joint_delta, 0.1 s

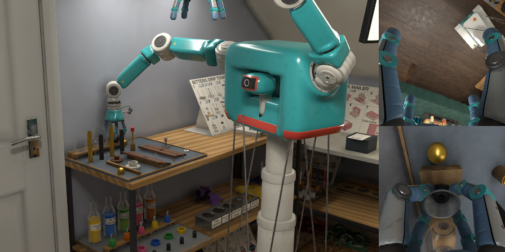R joints 70 84 -119 66 -51 47 98, 373 -666 917, 1 1 -100, 51 86 1, 31, tips 0 -23 123, 22 0 123, 0 22 123, -23 0 122. L joints 138 36 -132 32 -29 114 -76, 502 240 1465, 0 0 -100, 0 -100 0, 126, tips 0 73 123, 73 0 123, 0 -73 123, -73 0 123. Torso joints 562. Base. Camera 1189 1348 1493, -50 -83 -24, -86 51 0

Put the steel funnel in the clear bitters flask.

R535527495526476522515485t500509496i485500494m500485493r514500494 L500501500501500500500500 B500500500
